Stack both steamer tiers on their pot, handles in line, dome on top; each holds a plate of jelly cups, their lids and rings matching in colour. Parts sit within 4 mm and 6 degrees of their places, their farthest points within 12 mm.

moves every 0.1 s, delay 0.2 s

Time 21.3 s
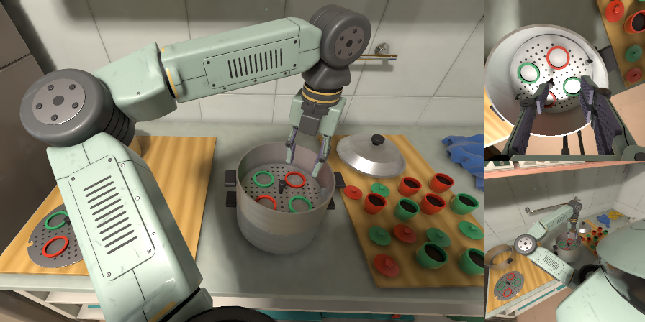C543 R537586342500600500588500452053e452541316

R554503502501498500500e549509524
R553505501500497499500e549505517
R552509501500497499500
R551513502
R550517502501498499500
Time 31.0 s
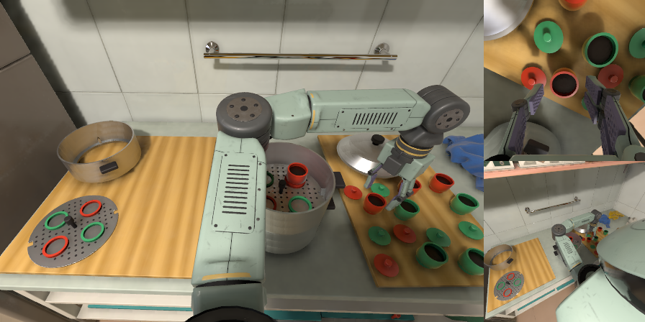C543 R592618346500600500550500413063e502561337

R500522500
R500519500
R500512500500500500481
R500507500
hold
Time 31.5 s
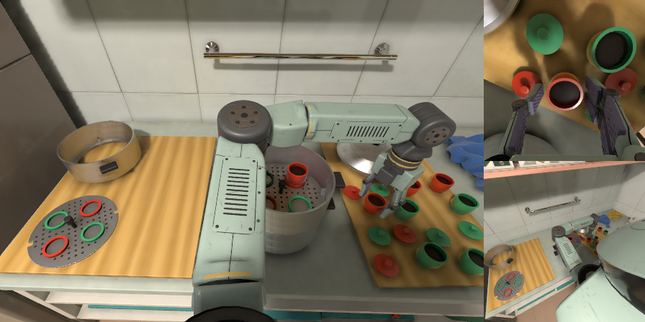C543 R591628346500600500550500413063e501565338

R500501500
hold
hold
R500500500500500500494
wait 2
R500492500
R500482500
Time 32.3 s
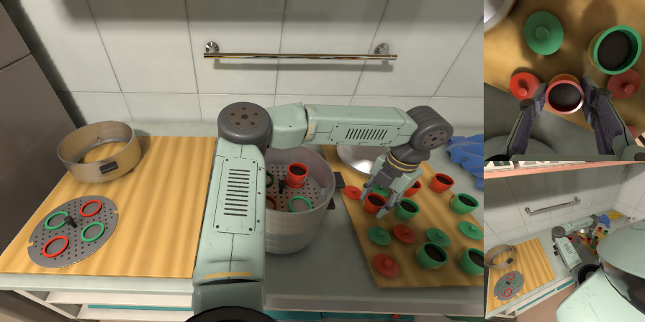C543 R591629346500600500550500413049e501566338

R498466499
R494455499500499500500
R488449498500498500500
R482450497500498500500
R476451496500498500500
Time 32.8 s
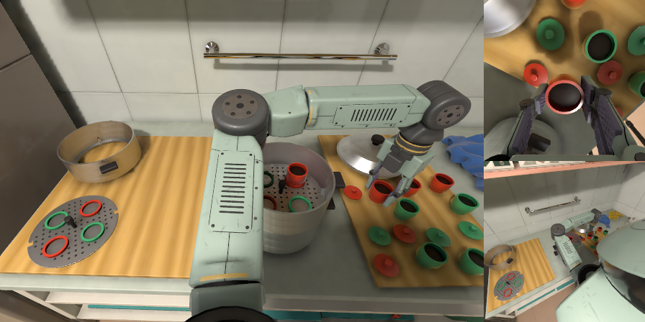C543 R590613345500600500551500414049e500559337

R473453495500497501500
R470457495499497501500
R466462494499497501500e472486491
R458474493500497500500
R451485492500497500500
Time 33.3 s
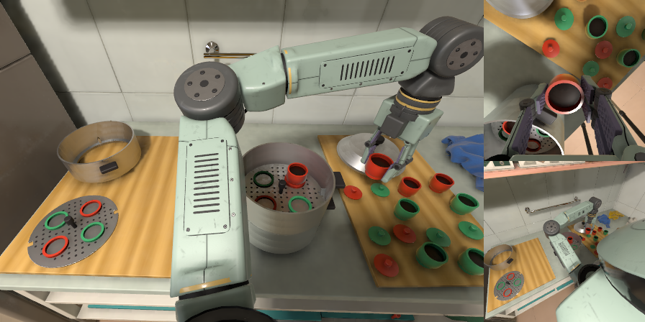C543 R575588343500600500555500417049e489546332

R447494491499497501500
R446498490499497501500
R447500490499497501500
R446500491499497501500
R446501491499497500500e453513477
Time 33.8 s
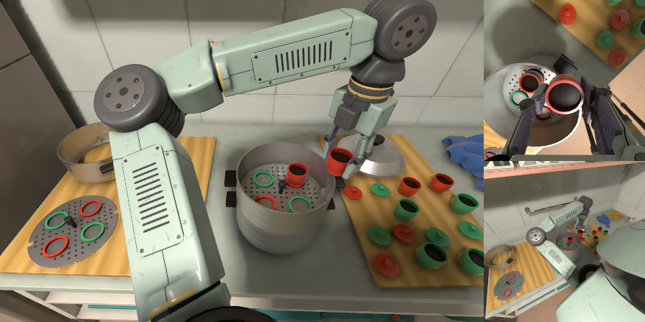C543 R549582338501600501560500420049e465544325

R447502491499497500500e454506469
R449507491500497501500e456501463
R454515491e460507465
R471528495499499500500
R485538498499499500500
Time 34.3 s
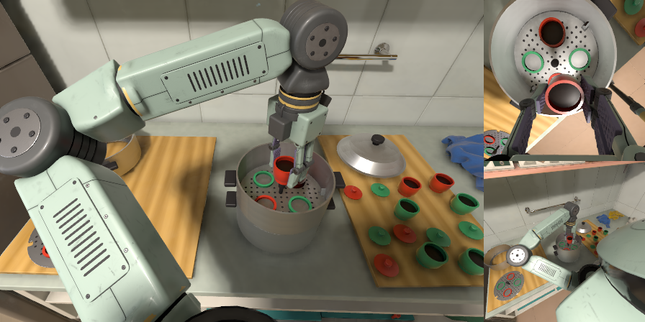C543 R520584333500600501564500423049e439548309

R495533500
R499522500
R500511500
hold
hold
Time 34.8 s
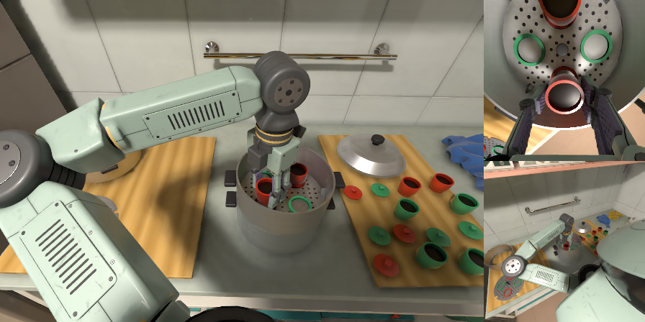C543 R514599332500600500565500424049e431556304

hold
R500504500
R500508500
R500511500
R500511500
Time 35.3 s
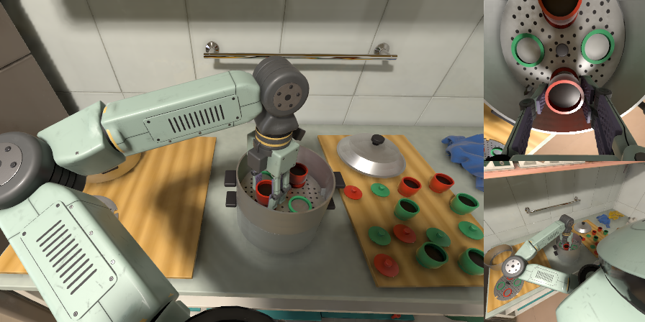C543 R514601332500600500565500424049e430557304

R500510500
R500508500500500500514
R500504500
hold
hold
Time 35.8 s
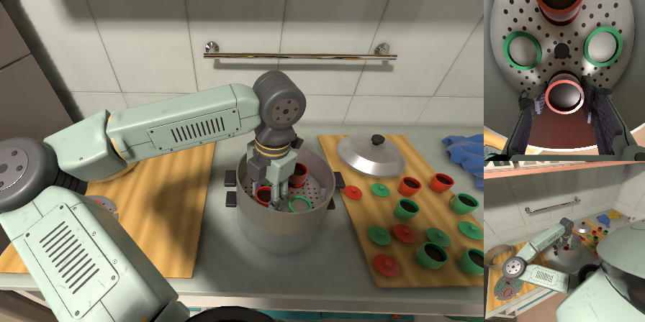C543 R514606332500600500565500424052e430559304

hold
hold
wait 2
R500492500
R500482500
R501467500
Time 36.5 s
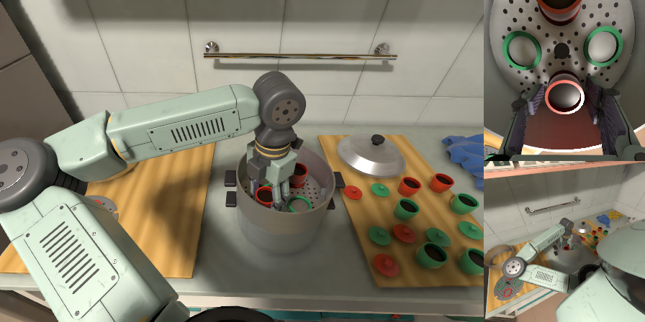C543 R514606332500600500565500424063e430560304

R504458499500501500500
R517462496500506500500
R532472492500511501500
R544486490500515501500
R551495488500518500500
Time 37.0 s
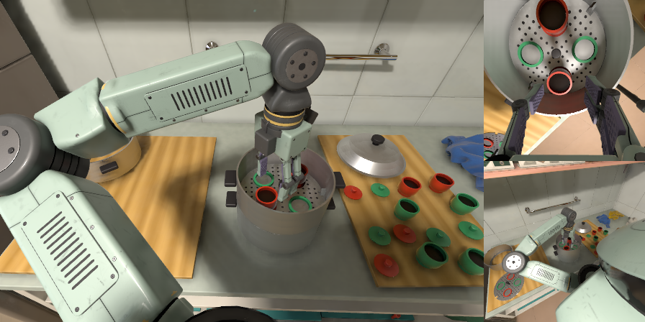C543 R519588331500600500560500420063e434551305

R554500487500519500500e544494532
R554500487500519499500e548496530
R553501488499518499500
R554502487500518499500
R552507488500518500500
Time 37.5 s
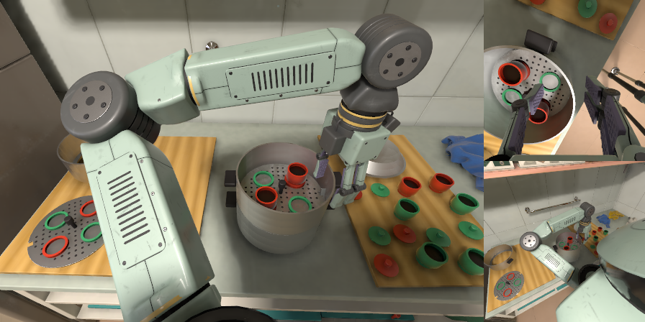C543 R547586324500600500530500405063e456545321

R551513488500519499500
R550520489500519499500
R548525489500519499500
R547527489500519499500
R546528490500518499500
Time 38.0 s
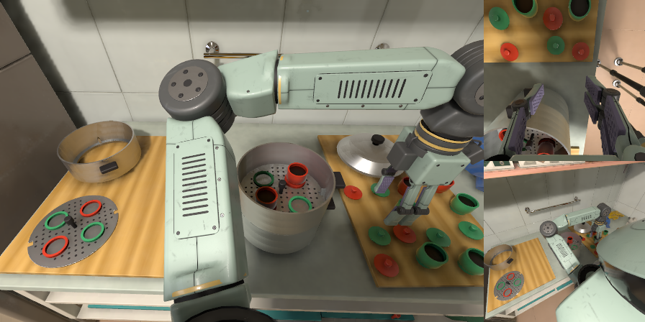C543 R575592318499600500496500400063e485545331

R546529490500518499500
R545529490500518499500
R542531490501517499500
R538531491501515499500
R524526495500510499500
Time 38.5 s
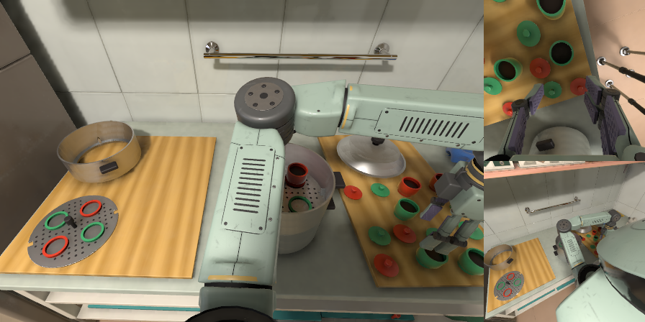C543 R600608311499600499462499407063e510553334

R511520499500505499500
R503511501
hold
hold
hold
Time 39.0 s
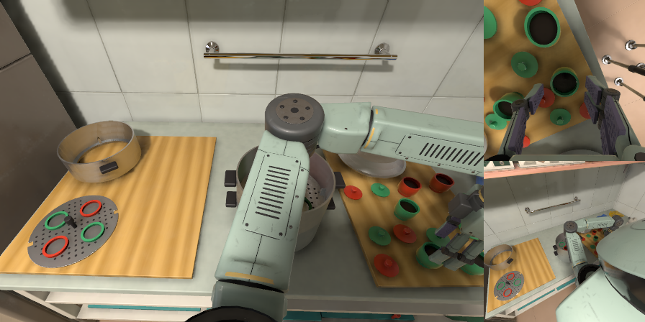C543 R609618309499600500450500413063e522559333

R500506500
R500513500
R500520500
R500522500
R499518500
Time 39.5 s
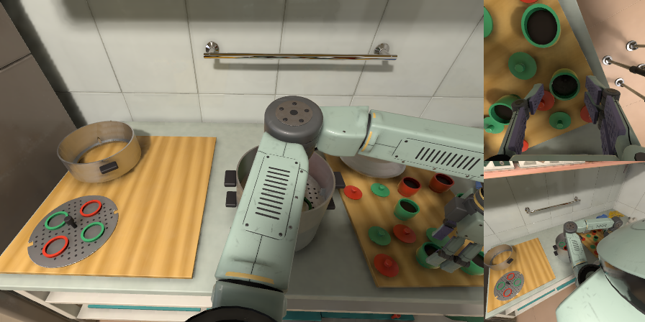C543 R609622309500600500451500413063e522561334

R500512500500500500481e499510502
R500507500
R500504500
hold
hold
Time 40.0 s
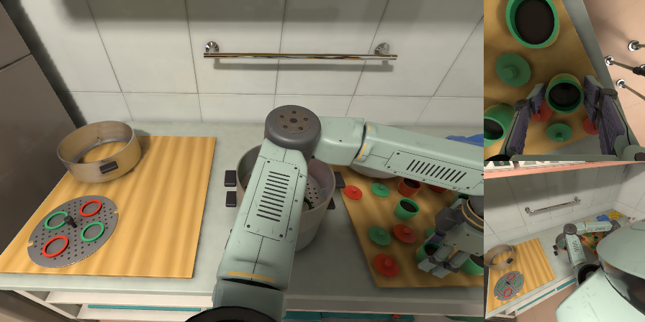C543 R609629309500600500450500413055e522565334

hold
hold
R500500500500500500494
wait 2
R500492500
R499482501
R491469503500501500500
R482460505
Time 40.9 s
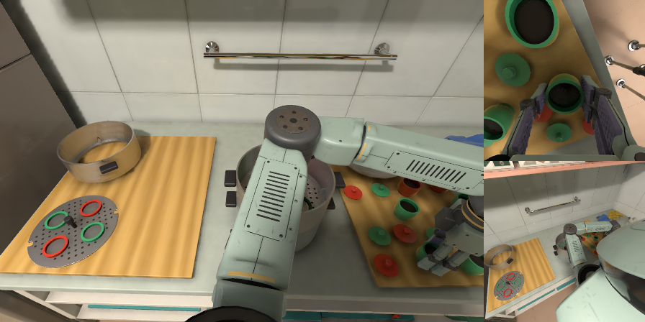C543 R609628309500600500450500413049e522565334

R471459508500502500500
R463462511500503500500
R460466512499503500500
R458466513499503501500
R459468512500503501500
